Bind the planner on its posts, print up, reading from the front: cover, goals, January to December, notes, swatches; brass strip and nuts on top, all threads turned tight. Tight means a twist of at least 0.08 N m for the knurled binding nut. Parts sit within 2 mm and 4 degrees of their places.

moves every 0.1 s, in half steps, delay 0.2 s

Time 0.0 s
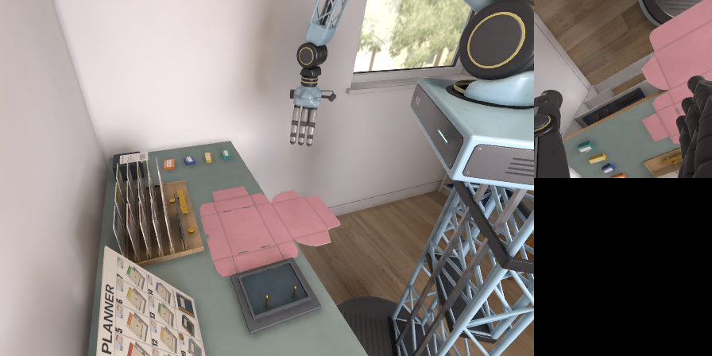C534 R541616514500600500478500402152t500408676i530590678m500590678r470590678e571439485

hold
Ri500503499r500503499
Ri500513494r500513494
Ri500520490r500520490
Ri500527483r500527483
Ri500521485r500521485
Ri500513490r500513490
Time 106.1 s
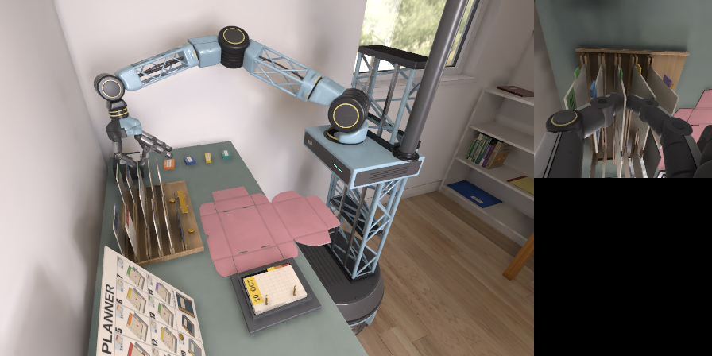C534 R383641487513599496593490536000t500489675i530624657m500511678r470620661e470550550

R502444499t500517492i500492506m500473486r500495504
R500422500t500516492i500492506r500496503
R500408500i500492506e514466492
R500402500i500492505r500497502e513466491
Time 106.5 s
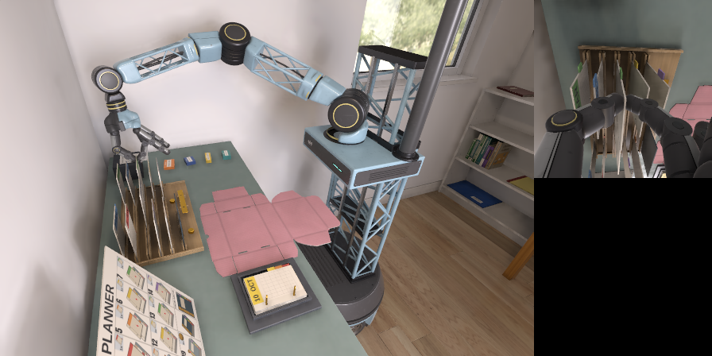C534 R383630487513599496593490536000t500490675i530614666m500510677r470611668e472544549

R503402500i500493505e513464488
R507402503e516460488
R516406506i500496502r500499501e521460495
R538418515i500502499
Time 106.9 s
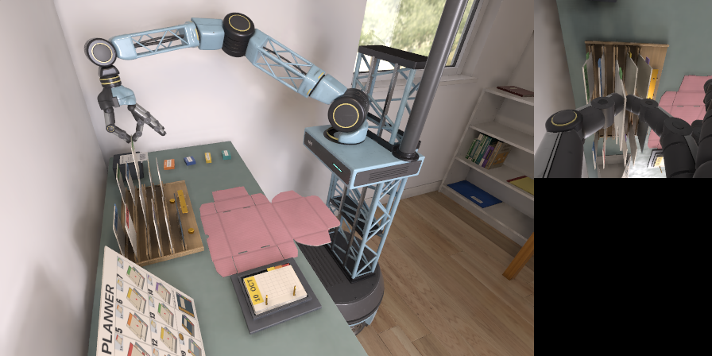C534 R383609487513599496593490536000t500490675i530606671m500510677r470608670e475536547

R555436522i500502498
R542462517i500499500
hold
Ri500495503
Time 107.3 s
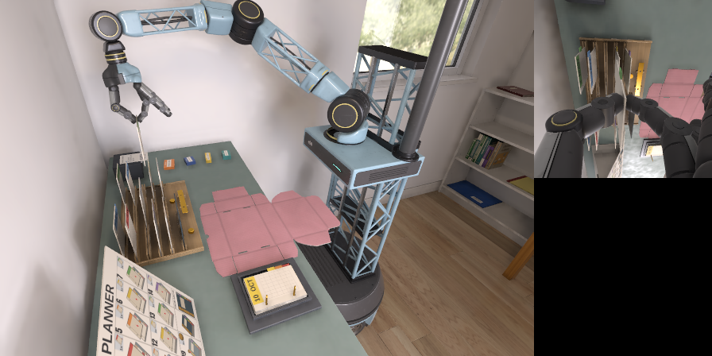C534 R391596490512599496593490536000t500490675i530606671m500510677r470606671e482528551

Ri500495503
R506498495499498498500t500514494m500476488
R528498467491496494500t500510496i500498501m500483492
R552500438483494490500t500507497m500487494
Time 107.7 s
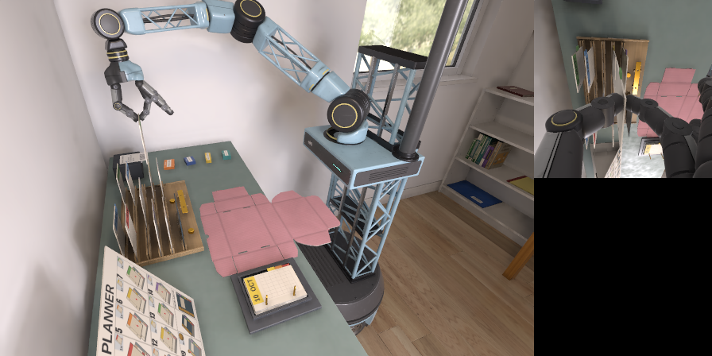C534 R392596490513599496593489536000t500490675i530600675m500510677r470606672e483527552

R566498423480494490500t500505498m500490496e502504516
R566500421481494487500t500504499m500492497e499510516
R566502421480494485500t500503499m500494498r500503498e498512514
R565504419478494486500t500503499i500502498m500495498r500504497e497516512
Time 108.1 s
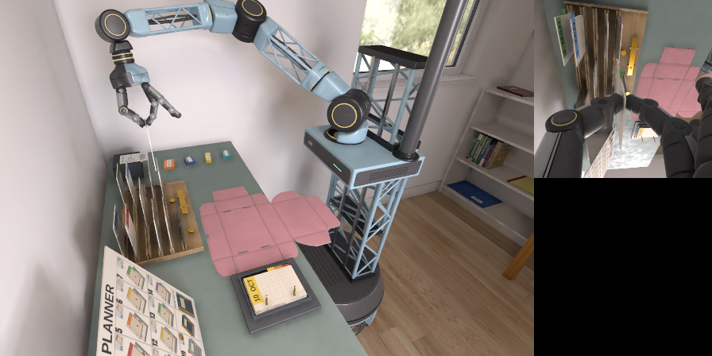C534 R403596477519597486590488541000t500489675i530599675m500510678r470606672e484527554

R566504421478494486500t500502499i500504497r500506496e495520513
R566506421478494486500i500506496m500496498r500507495e491522511
R566506421478494486500i500507496r500508494e488526511
R566508421478494486500i500507496m500497499r500506495e484530509
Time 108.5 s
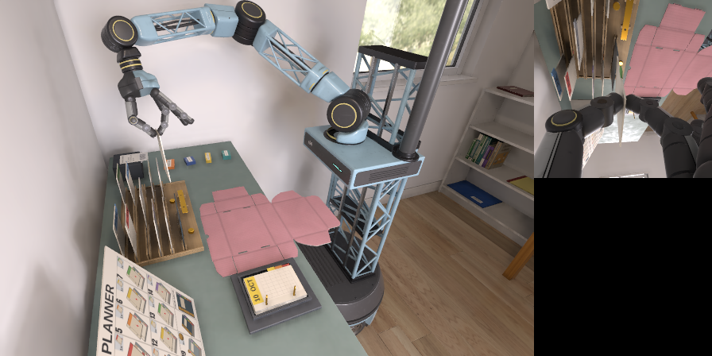C534 R417597460529592473587486547000t500489675i530601673m500511678r470608670e483529556

R566508421478494486500t500502500i500506496r500506495e483532507
R565510419478494486500i500505497r500506495e481536504
R567510418478494486500i500504497r500507495e480540502
R566510421478494486500i500504498r500507494e477542499
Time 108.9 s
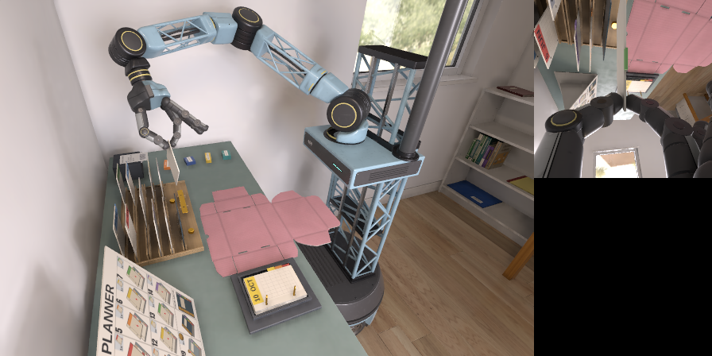C534 R431598443539584461584486553000t500488676i530609668m500511678r470611668e480534557

R566510421479494488500i500503498r500507495e476546497
R566512421479494488500e474548494
R567512418478494486500i500501499r500498501
R565512419478494486500m500497499r500499501
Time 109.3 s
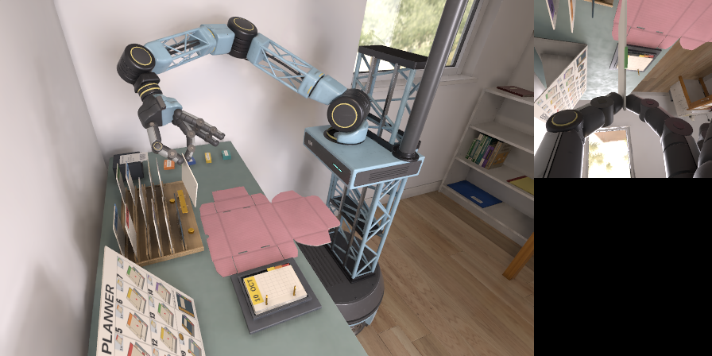C534 R445600425547574452580487559000t500488676i530614666m500511678r470618663e476542556

R566512421478494486500t500501499r500499501
R568510419478494486500r500499501
R568512419479494488500t500502499m500497499r500502498
R565512419479494488500
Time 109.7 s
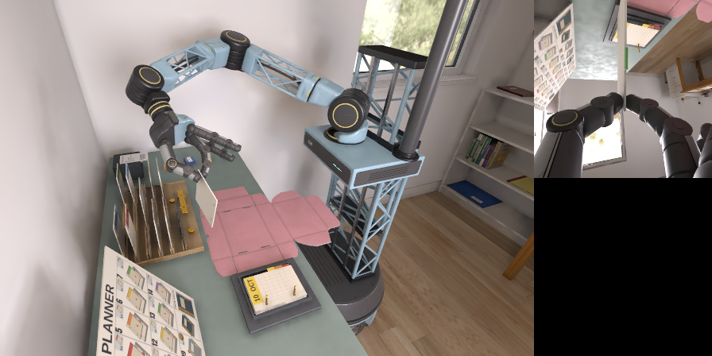C534 R461603406557559444575489565000t500488676i530615665m500510678r470617664e468556551

R565512419478496486500r500501499
R565512419478496486500r500498502
R568512419478494486500
R566512421479494488500r500499501
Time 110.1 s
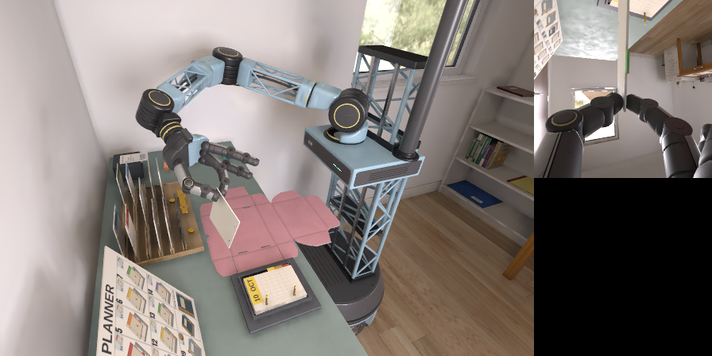C534 R474605391564547439572492569000t500489676i530615665m500510678r470618662e463565545

R557510432483496490500i500501500r500502498e479592454
R544508449484498492500e486596466
R523506471e492570479
Ri500502498
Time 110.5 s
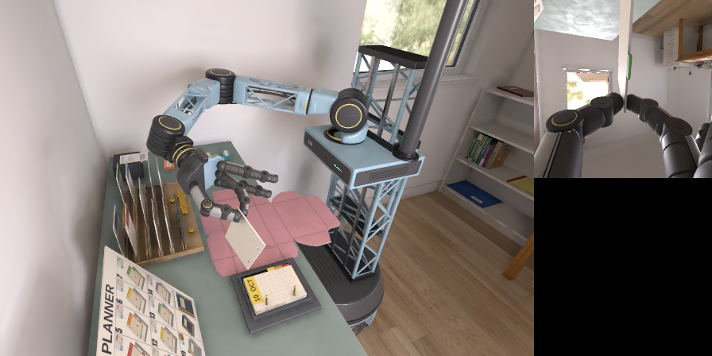C534 R488607374570532436568496573000t500489676i530616664m500510678r470616664e457587533

hold
hold
Ri500498501
hold
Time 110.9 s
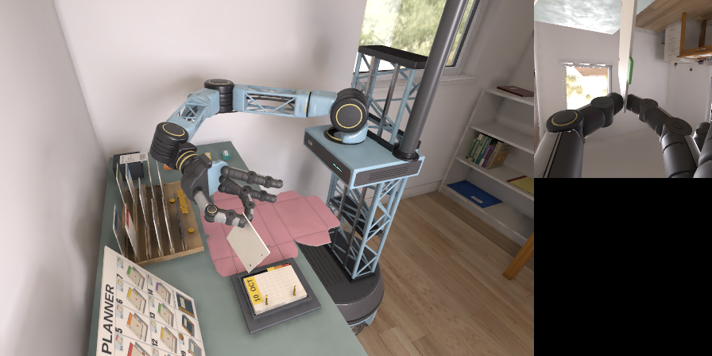C534 R489607373570531436568497573000t500489676i530617663m500510678r470615665e457591532

Rt500506497m500491496
R500498500t500513494i500496503m500481491r500502498
R501502502502502496500t500519490i500493505m500472484r500499500e500532503
R501512502505506489500t500519490i500492505m500472484r500498502e501548509
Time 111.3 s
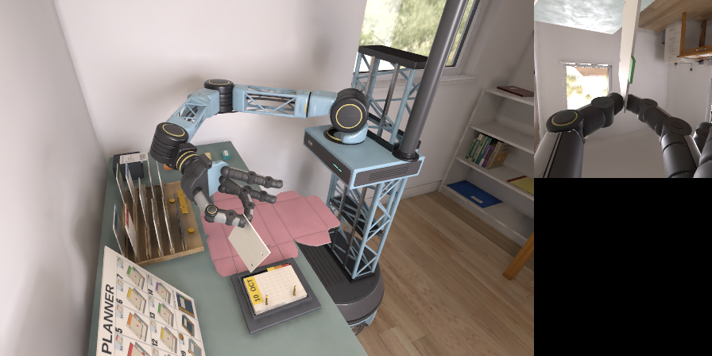C534 R489607373570531436568497573000t500490675i530615665m500509677r470615665e457591532

R501522504508512480500i500492505r500498501e504542519
R502524506510516473500i500492505r500499501e506530525
R500530507512518469500i500492505r500497502e508532531
R500532507512520469500i500492504r500495503
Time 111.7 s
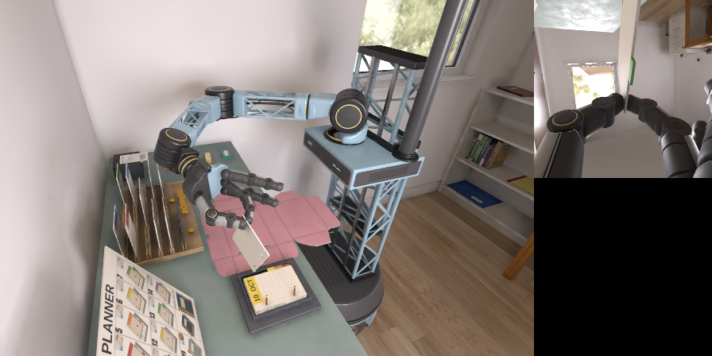C534 R489610374569525432573484567000t500491675i530604671m500509677r470610669e458599535

R500530507512520469500m500471484r500497502
R501530509512518469500i500496502r500498501
R502532506512518469500i500497501r500498501
R502530506512520469500
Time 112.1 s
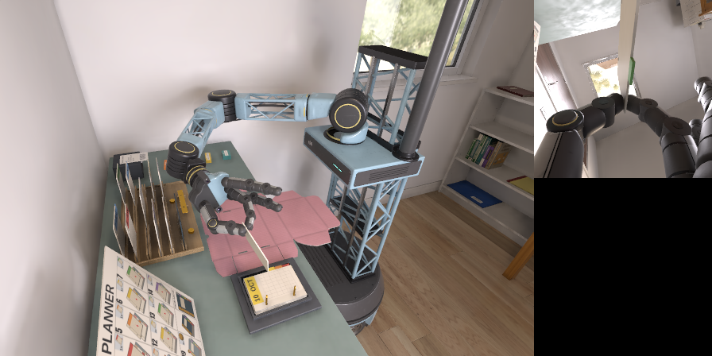C534 R489617375563517424575460554000t500491675i530597675m500509678r470606671e459605542

R503530508512518469500r500497501
R501532509512518469500
R503536508512518469500r500496502
R503536508512520469500r500495502
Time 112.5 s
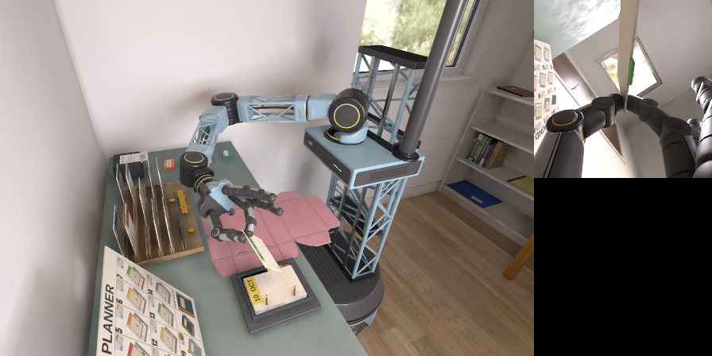C534 R489623376556511418570442541000t500490675i530594676m500509678r470602673e461609547

R503538508512520469500
R503538508513518471500r500496502
R501540509513518471500
R504544509512518469500
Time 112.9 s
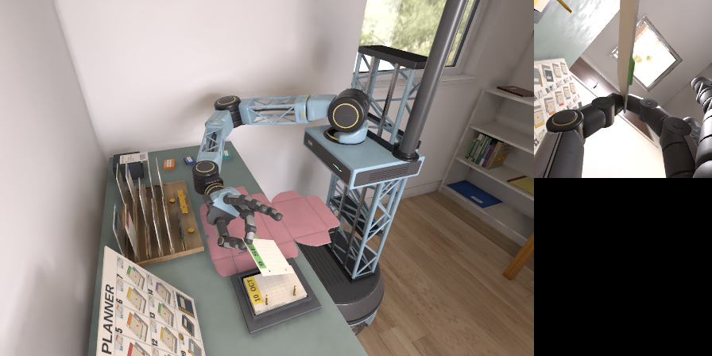C534 R489632377545507411557421523000t500490675i530594676m500509678r470597675e465616554

R504544509512518469500
R503544510514520468500
R504542509515520470500
R503542508513518471500
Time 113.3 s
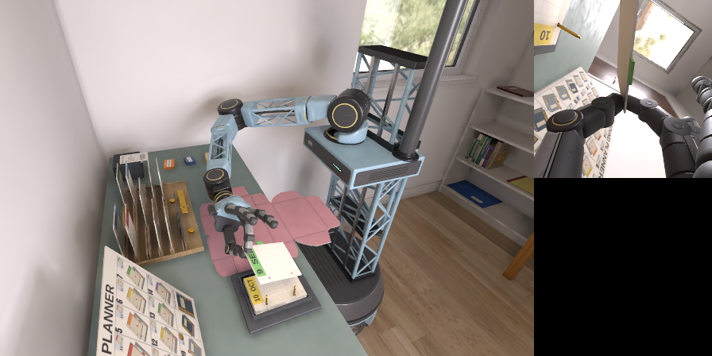C534 R490640379535506406542410510000t500490675i530594676m500509678r470596676e467620558

R503544508512518469500
R503544508512518469500
R504538509512516472500
R502530506509514479500
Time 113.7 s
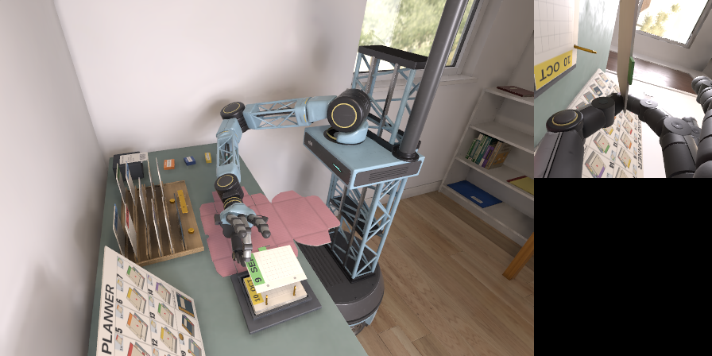C534 R490649381523508403520402496000t500490675i530594676m500509678r470596676e470625562

R502520503508510487500
R501508502504504495500
hold
hold
